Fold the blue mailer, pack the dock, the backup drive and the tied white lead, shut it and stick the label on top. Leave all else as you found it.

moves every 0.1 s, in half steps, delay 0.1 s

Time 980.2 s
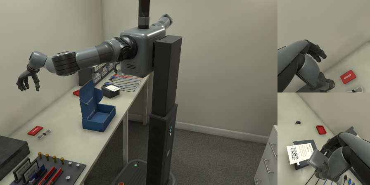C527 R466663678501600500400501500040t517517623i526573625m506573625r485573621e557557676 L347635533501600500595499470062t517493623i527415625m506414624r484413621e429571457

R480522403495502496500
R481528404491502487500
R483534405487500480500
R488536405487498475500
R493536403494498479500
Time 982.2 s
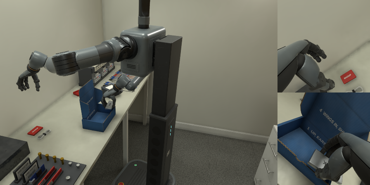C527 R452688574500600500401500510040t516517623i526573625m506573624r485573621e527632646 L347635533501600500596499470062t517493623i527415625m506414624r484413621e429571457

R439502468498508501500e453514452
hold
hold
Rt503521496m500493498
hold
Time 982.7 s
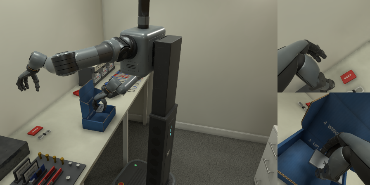C527 R440689567500600500401500516040t516517623i526573625m506573624r485573621e517635636 L347635533501600500596499470062t517493623i527415625m506414624r484413621e429570457

R500500500
hold
R498500501
hold
R501500502
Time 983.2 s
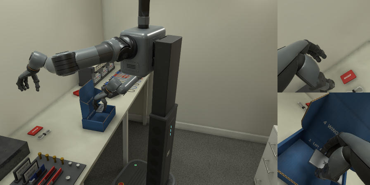C527 R440689567500600500401500516040t517517623i526573625m506573624r485573621e517635636 L347636533501600500596499470062t517493623i527415625m506414624r484413621e429570457

R500500500502500499500
R500500500
R497512499500502500500
R491540500500508500500
R487564500500512500500
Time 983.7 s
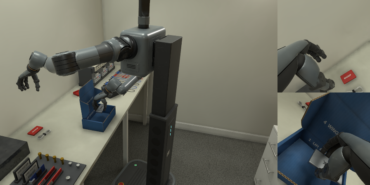C527 R439690567500600500401500516040t517517623i526573625m506573624r485573621e517635636 L347635533501600500596499470062t517493623i527415625m506414624r484413621e429570457

R484574499500514500500e491510469
R487568500500512500500e490508471
R492546502e495504480
R498530501e499502489
R502524499498502501500e499502494
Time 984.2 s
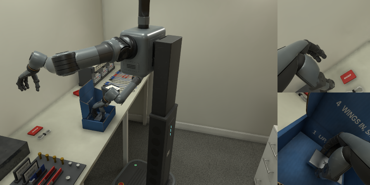C527 R436707567500600501403500526040t517517623i526573625m506573624r485573621e516638628 L347635533501600500596499470062t517493623i527415625m506414624r484413621e429570457

R502520499
hold
R500502500
hold
hold
R501500502t501513498i500493499m500496499r500499500 L491536496t500505500i501495499m500495500r500496500
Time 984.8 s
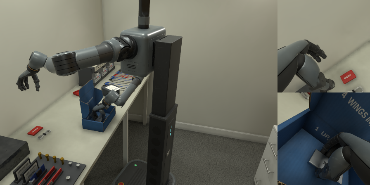C527 R436711567500600500404500527040t517517623i526573625m506573624r485572621e515638627 L347635533501600500596499470062t517493623i527415625m506414624r484413621e429571457

Rt500502500i500499500m500499500r500499500 L482574491t500508500i501492499m500492500r499492500
R498498501t500499500i500501500m500501500r500501500 L477592489i501493500
R498490501t500499500i500502500m500502500r500502500 L477592489
R500454500t500499500i500502500m500502500r500503500 L478590491501500502500r500499500
R504418500500498500500t500498500i500502500m500503500r500503500 L479588490
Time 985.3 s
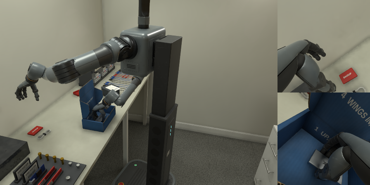C527 R436710567500600500404500527044t517514624i526575625m506574625r485574621e516638628 L343653531502600500595498470077t517500623i528406625m506407624r483406621e427581460

R523412506500494500500t500494500i501508500m500508500r499508500e513492534 L479586490
R544428516502492499500t500496500m500508500r499508500e526488547 L479588490
R565448527502486499500e543482559 L478588491499502503500
R579466541500482500500e558474569 L477588489
R580480556500482500500e563462580 L479586490
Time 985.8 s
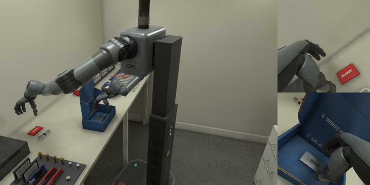C527 R444691570500600500402500520056t517510624i527583625m506583625r484583621e522635638 L337677528501600500595499470078t517501623i528406625m506406624r483406621e426596468

R572490571500482500500e560448584 L480578492
R556494584500484496500e555438582 L487550496
R539496590502488490500e543432575 L495518498501500502500
R523496589501490479500e514432567
R513496588502490470500e492432560
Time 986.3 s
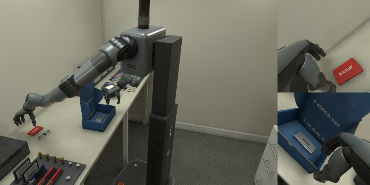C527 R461687590502600500400502505057t517510624i527583625m506583625r484583621e537621659 L333693527501600500595499469078t517501623i528406625m506406624r483406621e425605476

R504490592499494471500e492426556 L499500498
R501486598494498479500
R501480603494500492500
R502478596492502502500
R502484557
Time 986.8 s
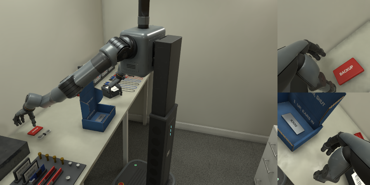C527 R463684615522598498402522500057t517510624i527583625m506583625r484583621e539600674 L333693527500600500595500469078t517501623i528406625m506406624r483406621e425605476

R501494520
hold
hold
hold
hold
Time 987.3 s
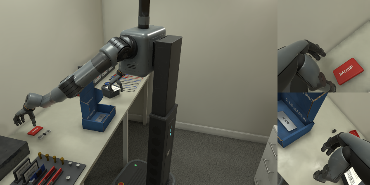C527 R464682623521598496402521500057t517510624i527583625m506583625r484583621e543594676 L333693527500600500595500469078t517501623i528406625m506406624r483406621e425605476

L502496499
hold
hold
hold
L507524514
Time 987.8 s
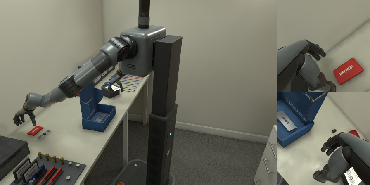C527 R464682623521598496402521500057t517510624i527583625m506583625r484583621e543594676 L333693527500600500595500469078t517501623i528406625m506406624r483406621e425605476

L515546530
L519556537
L516552532
L511548521
R500500500 L504538507501498502500
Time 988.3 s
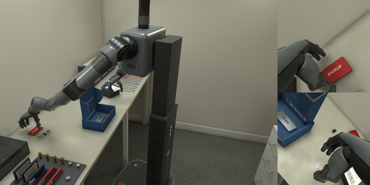C527 R464682623521598496402521500057t517510624i527583625m506583625r484583621e543594676 L336704533500600500595500469078t517501623i528406625m506406624r483406621e426613483

L500534500
L500532500
L500518500
L500506500
hold
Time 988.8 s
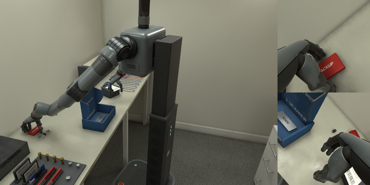C527 R464682623521598496402521500057t517510624i527583625m506583625r484583621e543594676 L337712534500600500595501470078t517501623i528406625m506407624r483406621e428618490

hold
Lt500494500i500504499m500505500r501506500
L502502499499500498500
Lt500494500i500505500m500505500r501506500
Lt500494500i499507500m500505500r501506500
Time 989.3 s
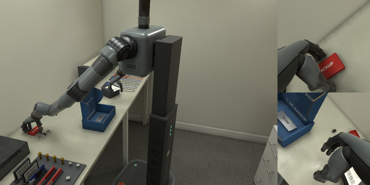C527 R464682623521598496402521500057t517510624i527583625m506583625r484583621e543594676 L337712534499600500595501470072t517498623i528410624m506409624r484410621e428618490

Lt500494500m500505500r500505500
L499502498t500494500i499506500m500505500r500505500
Lt500494500i499506500m500505500r500505500
L500502500t500494500m500505500r500505500
Lt500495500i500505500m500505500r500505500
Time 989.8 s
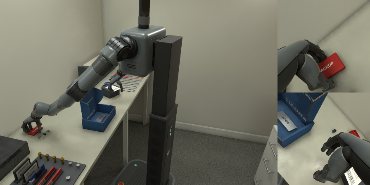C527 R464682623521598496402521500057t517510624i527583625m506583625r484583621e543594676 L337712534500600500595500470058t517492623i527419624m506416624r484418621e427617490

Lt500495500i500505500m500504500r500505500
Lt500495500i500505500m500504500r500505500
Lt500500501i500499500m500504500r500505500
Li500499500m500504500r500499500
L502496499m500504500
